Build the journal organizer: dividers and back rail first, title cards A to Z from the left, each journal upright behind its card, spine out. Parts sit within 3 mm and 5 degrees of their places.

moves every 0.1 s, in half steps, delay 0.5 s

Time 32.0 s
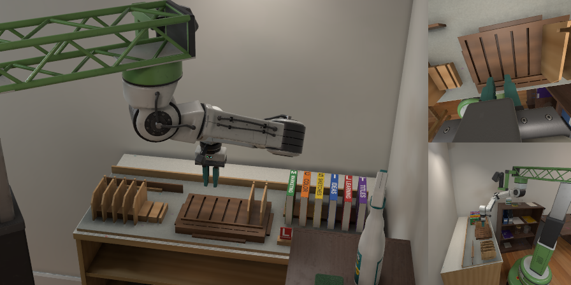C528 R496775687500600500598500481020e549696620

R387506512500502500500e429530566
R387508512e425528562
R397520509e424530553
R412532509e432530539
R448546505e454528518
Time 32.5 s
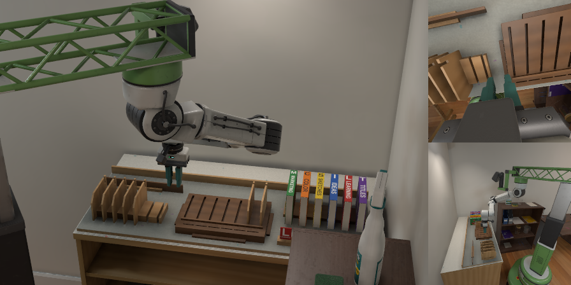C528 R463778691500600500598500481020e532707642

R482552501e477524499
R500538500
hold
hold
hold
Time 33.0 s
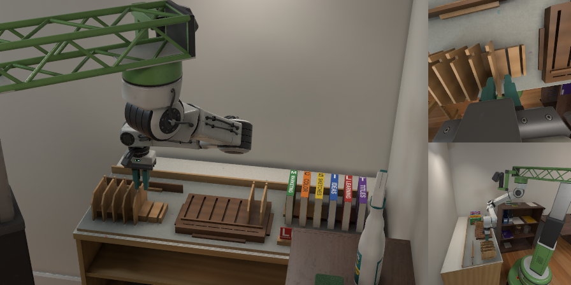C528 R439784694500600500598500480020e514714654

hold
R500500500500500500480
hold
hold
hold
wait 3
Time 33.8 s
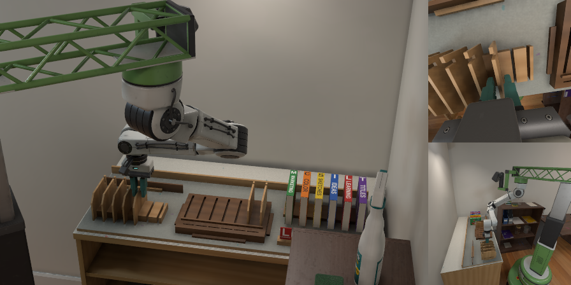C528 R439789694500600500598500480020e513716653

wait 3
R500468500
R505440498
R536446496e538472492
R574474494e560472471
R599488491e572474452
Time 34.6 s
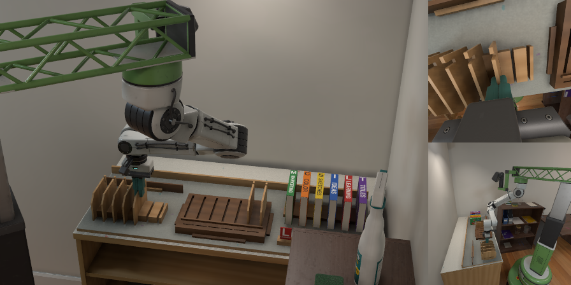C528 R439789694500600500598500480005e513716653

R604490489e574474442
R608490491e570470440
R609494489e565470438
R610496489e559470436
R609500489e553472435
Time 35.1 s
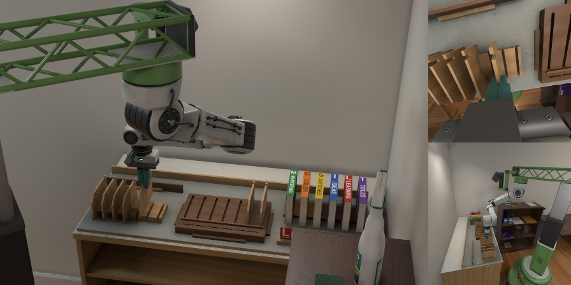C528 R449780693500600501598500480005e524710647

R608500491e548470437
R608500491e542468440
R609498489e537468442
R610498491e532472444
R610498491e528472449
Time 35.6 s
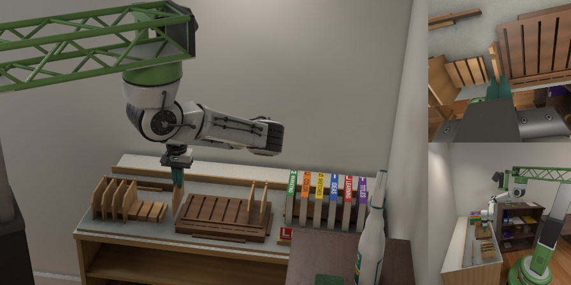C528 R478778690500600500598500481005e541703631

R603500491e523474455
R581512492e513486469
R552522494
R525516497
hold
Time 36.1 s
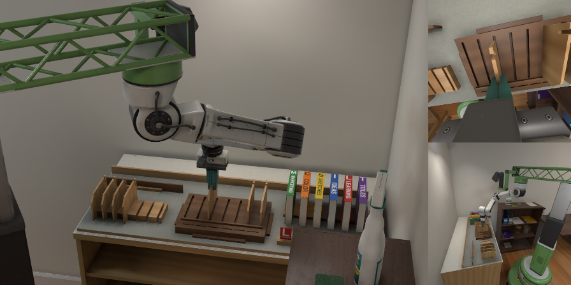C528 R506778687500600500598500481005e550695616

R500500500
hold
hold
R500506500
R500514500
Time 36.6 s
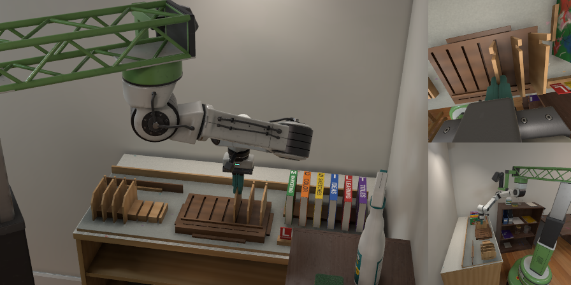C528 R522782686500600500598500481005e552694611

R498520499500502500500
R498520499
R500512500500502500500
hold
hold
R500502500500502500515
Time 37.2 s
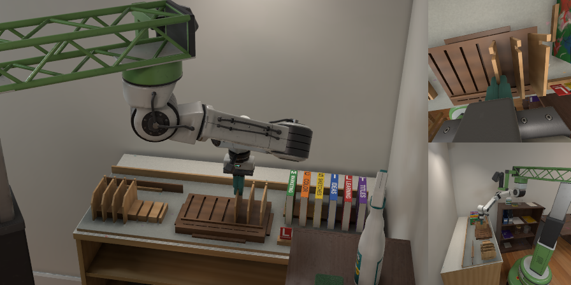C528 R522784686500600500598500480005e551696611

hold
hold
hold
hold
hold
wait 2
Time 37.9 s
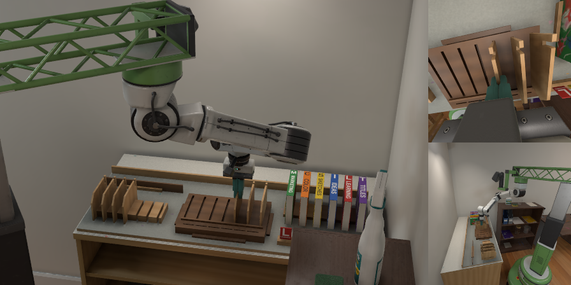C528 R522786686501600500598499480005e551697611

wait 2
R500462500
R493430501e515458500
R456434506e508466518
R414464508
R390488511
R387500512
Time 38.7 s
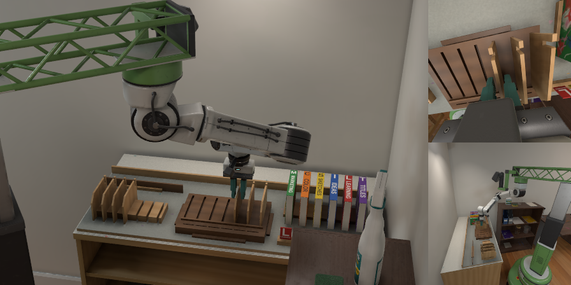C528 R522786686500600500598500479020e551696611

R387506512500498500500e465532563
R385508511e462528566
R385506511e455532568
R387506512e451534566
R387506512e445532566
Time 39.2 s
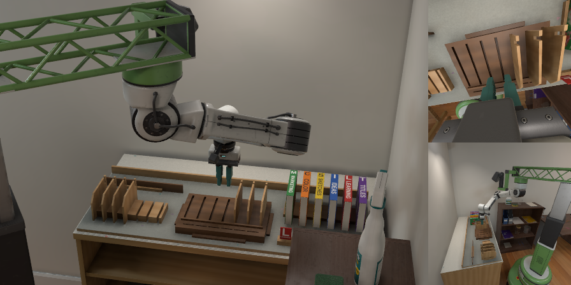C528 R504774688500600500598500479020e549695620

R388508510e438530567
R388508510e432530565
R387506512e428530563
R387504512502498501500e423526561
R390508511e418522557
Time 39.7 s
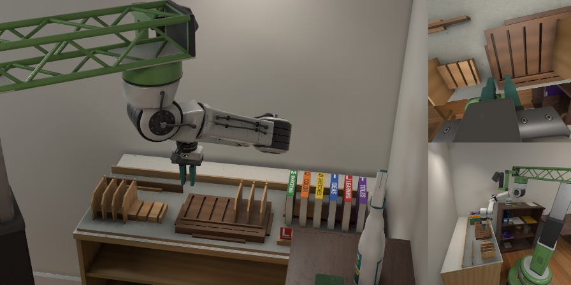C528 R475776691501600500598500480020e537704637

R398518510e419522549
R414532510e427524535
R448546505e451526514
R480552502e476524496
R500538500
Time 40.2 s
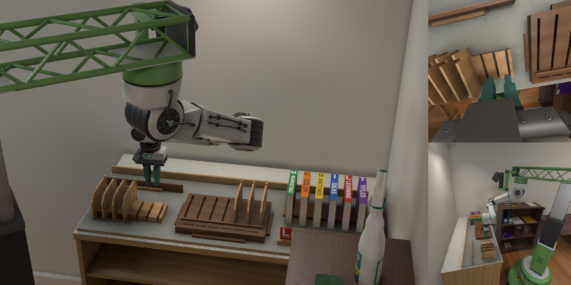C528 R445778694500600501598500480020e517710654

hold
hold
hold
R500500500500500500480
hold
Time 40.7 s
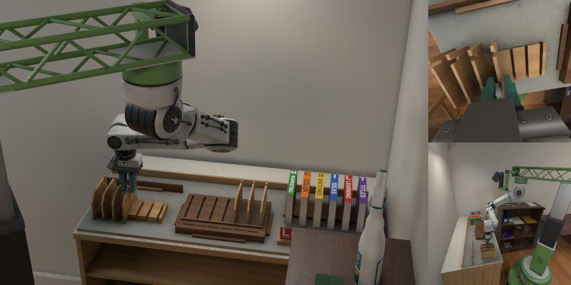C528 R430788695500600500598500481020e506716658

hold
hold
hold
hold
hold
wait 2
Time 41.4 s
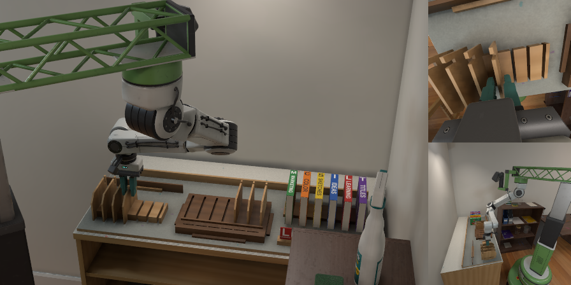C528 R430789696500600501598500481010e506716657

hold
R498468499
R505442498
R538448498e539474495
R572476493e563476474
R596490492e576480458
R604492489e578480448
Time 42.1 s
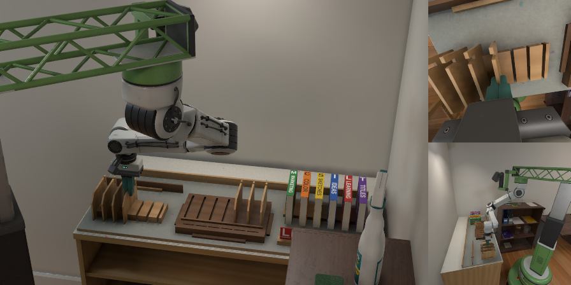C528 R430787695500600501598500481005e506716658

R606490490e575476444
R608492491e571474443
R608496491e566474441
R608496491e562472439
R606496490e556470439
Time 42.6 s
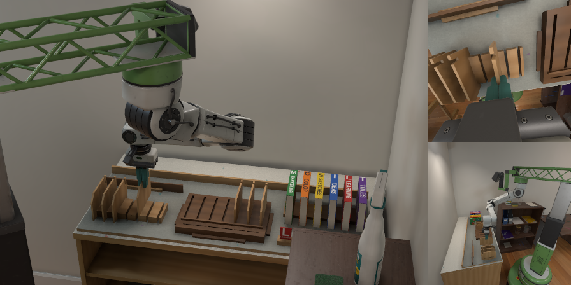C528 R449780694500600501598500481005e522710650

R606498490e551470439
R608500491e544470440
R606500490e540472441
R606498490e535474443
R602500490e530474449
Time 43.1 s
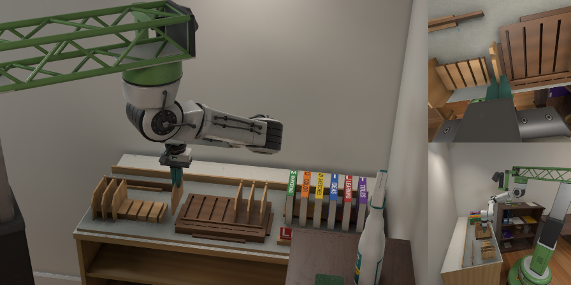C528 R477778691500600501598500481005e539703634

R578512494e519482465
R552522495e507498479
R525516497
R509506499
hold
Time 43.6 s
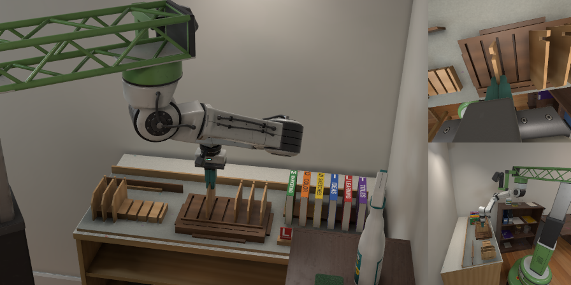C528 R504778688500600501598500481005e549696619

hold
hold
R498506499
R500514500
R500520500
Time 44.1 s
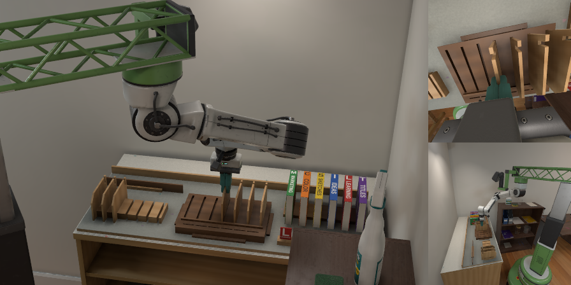C528 R512782688500600501598500481005e550696616

R500518500500498500500
R498512499
R500504500500498500500
hold
hold
R500502500500498500515
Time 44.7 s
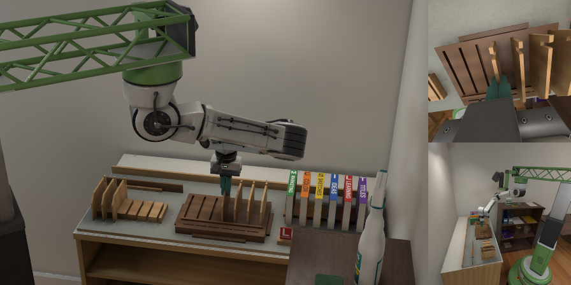C528 R512785688500600500598500481005e549698616

hold
hold
hold
hold
R498498499500500500500
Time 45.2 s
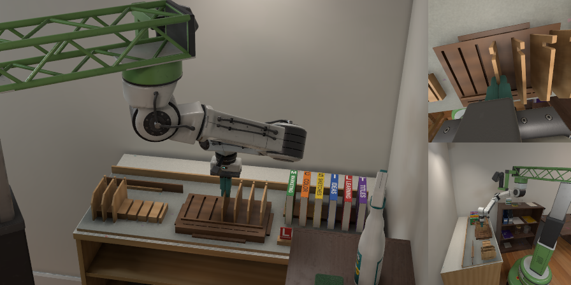C528 R511786688500600500598500482005e549698616

hold
hold
hold
R500462500
R494430500e514460502
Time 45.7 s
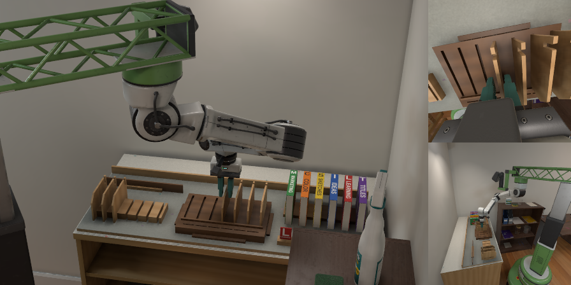C528 R511786688500600500598500482020e549698616

R457434504e505470519
R416464509e487500542
R394488510e472522558
R390500511e462530565
R388506510e457530567
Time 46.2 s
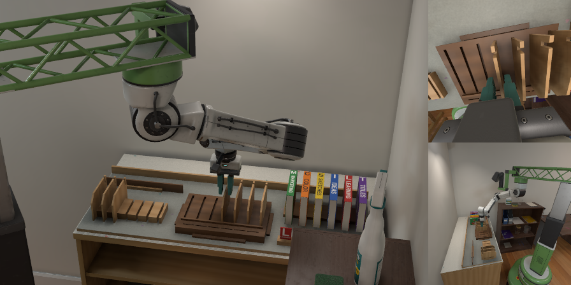C528 R511779688501600501598500482020e550694616

R387508512e451534566
R388508510500502500500e446532567
R388506510
R390506511
R389506512
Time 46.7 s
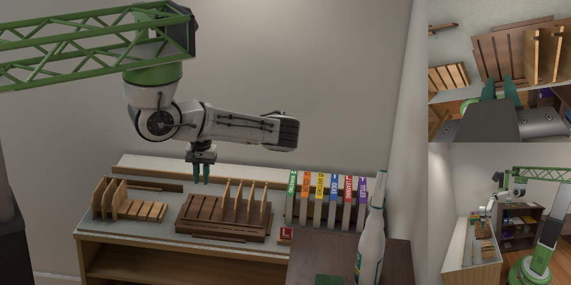C528 R485775691500600500598500482020e544698630

R390506511e425524562
R390506511e421520560
R388508510e416518556
R390508511e414518551
R400518511e416518541
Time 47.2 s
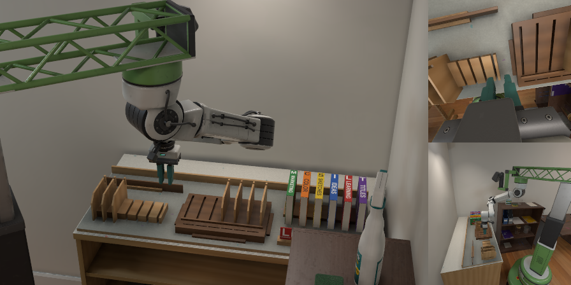C528 R456777694500600500598500481020e527707647

R416530509e426522528
R448546505e450524510
R481552503e476522496
R500538500
R501514498502500501500
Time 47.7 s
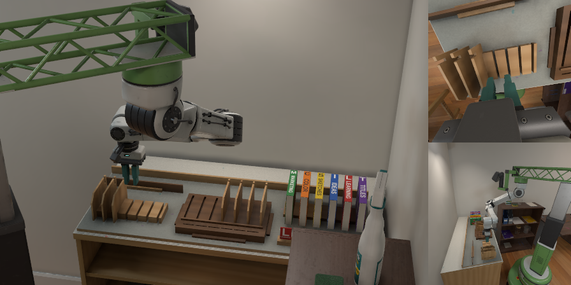C528 R428780697501600500598500481020e505711661

hold
hold
hold
R500500500500500500480
hold
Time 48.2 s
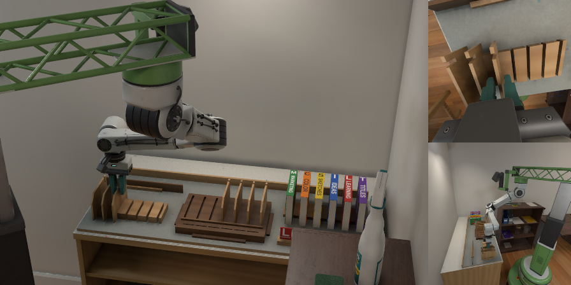C528 R421789697500600501598500481020e498716662

hold
hold
hold
hold
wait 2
R500468500
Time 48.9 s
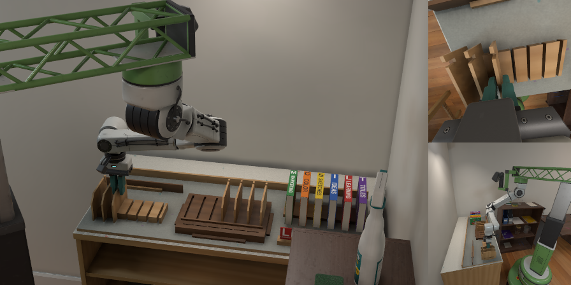C528 R421789697500600501598500481005e498716662

R506442500
R538450498e540476497
R571476495e565482479
R594490492e578486463
R602492490e582484454
R604494489e582480449
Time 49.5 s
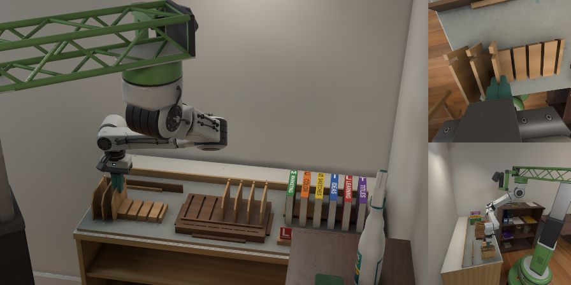C528 R422783697500600501598500481005e500714663

R606494490e578478448
R606494490e575478444
R606494490e569476442
R606496490e563474442
R605496492e558472439
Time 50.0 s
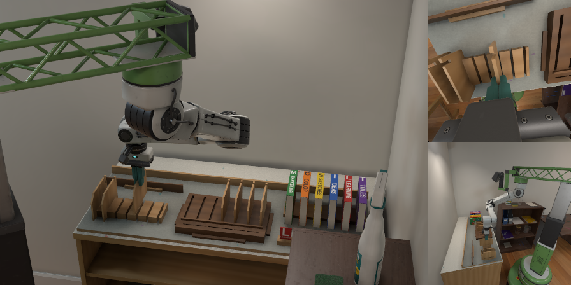C528 R445779695500600501598500481005e519710653

R605498492e553472440
R605498492e549472440
R604500489e543472442
R600502489e537472446
R577512493
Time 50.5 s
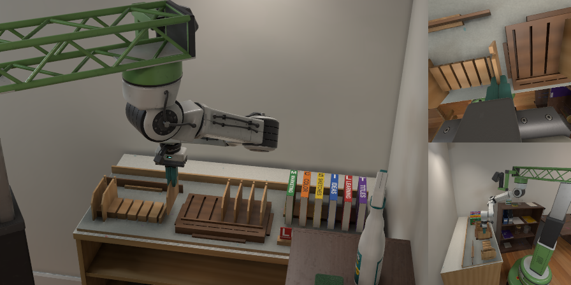C528 R470778693500600501598500481005e534705641

R549520497
R522516498
R507506499
hold
hold
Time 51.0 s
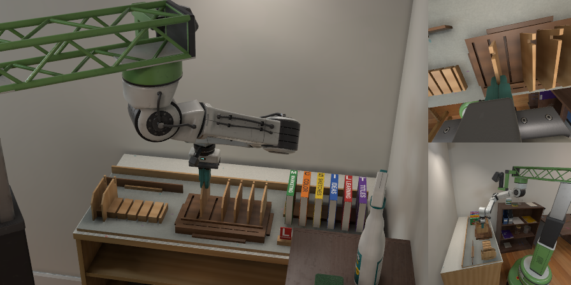C528 R498779690500600501598500481005e547697623

R500506500
R500514500
R500520500
R500520500500498500500
hold
R500504500
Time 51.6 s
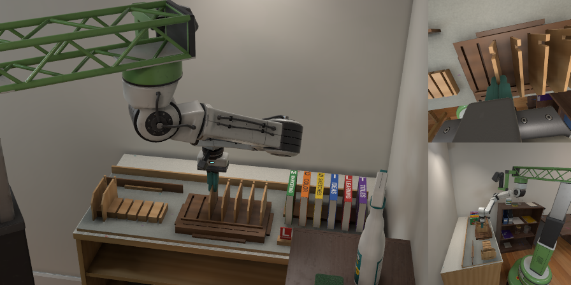C528 R501782690501600501598500481005e547698622

hold
hold
R500502500500498500515
hold
hold
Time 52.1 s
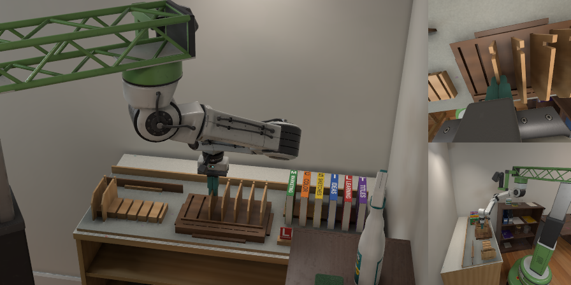C528 R501786690500600501598500482005e546700622

hold
hold
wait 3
R498462499
R492430499e514462504
R459434505e503470525
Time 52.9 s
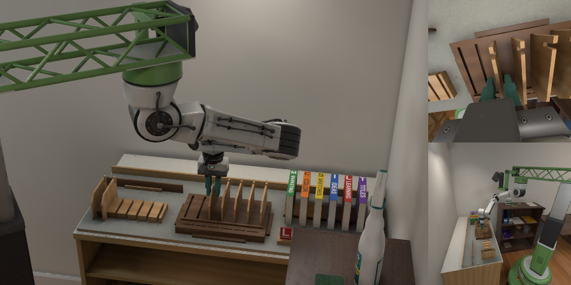C528 R501786690500600501598500482020e546700622

R419464508e480498548
R394488510e463520563
R390500511500502500500e455528566
R390506511
R391506511
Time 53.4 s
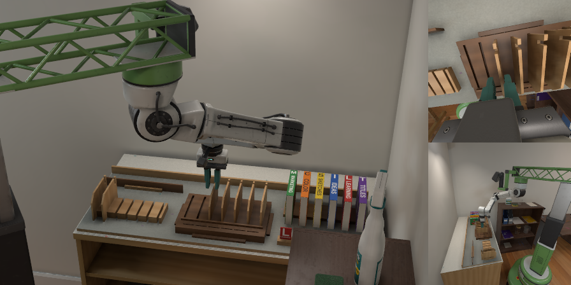C528 R498776690500600501598500482020e548695624

R390506511
R390506511e432526565
R390508511e426522564
R391508511e421522560
R391506511e419522555
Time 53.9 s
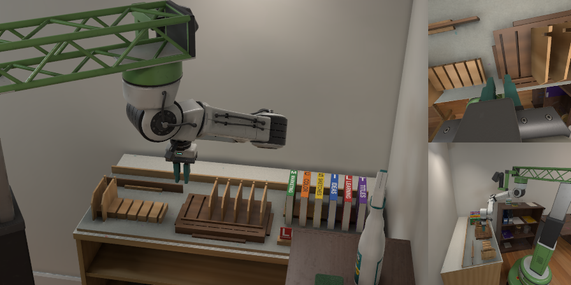C528 R470775693500600501598500481020e536702640

R391506511e416518552
R390506511e410514549
R392508509e408514544
R401518509e413516533
R419530508502502501500e424516522
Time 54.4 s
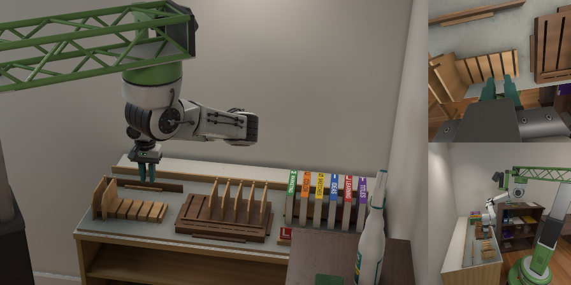C528 R441777696500600500598500481020e516708656

R450546505
R482554501
R500538500
hold
hold
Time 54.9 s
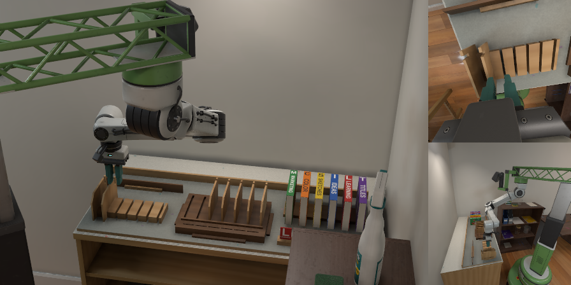C528 R415781699500600500598500481020e493712667

hold
R500500500500500500480
hold
hold
hold
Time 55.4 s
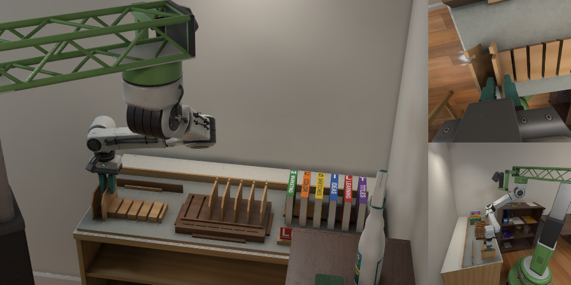C528 R413789699500600501598500480020e490716665

hold
hold
hold
hold
R500468500
R506442500e517474511
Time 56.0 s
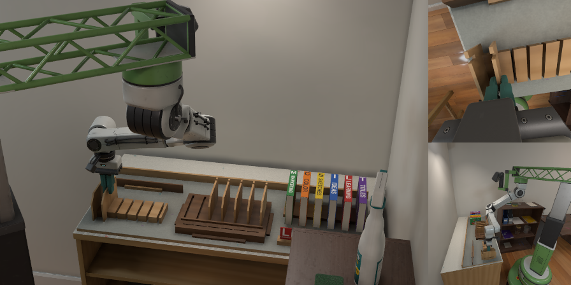C528 R413789699500600501598500480005e490716665

R536450497e540474502
R570478492e563486483
R593492491e580494468
R601494492e585492462
R603494491e583488456
R604494489e580484453
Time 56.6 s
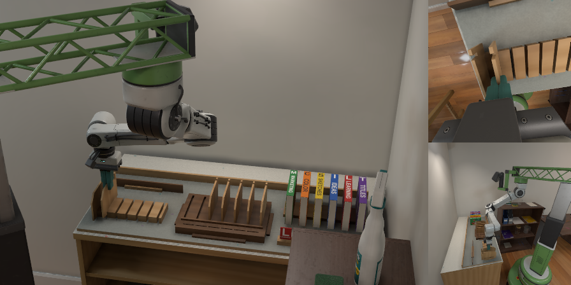C528 R414782699500600501598501480005e494712666

R603494491e576480452
R603494491e573480448
R603494491e570478447
R603496491e566476445
R603498491e561474443
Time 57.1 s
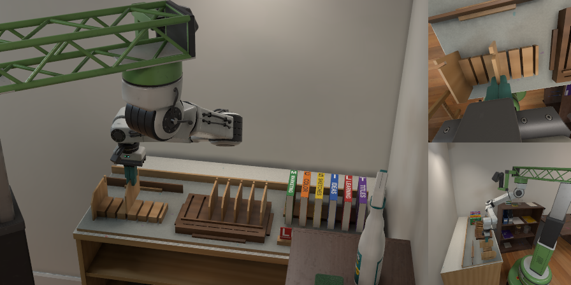C528 R438780697500600501598500480005e516709656

R603496491e557474441
R602498490e552472442
R597502490
R576512495
R549522497
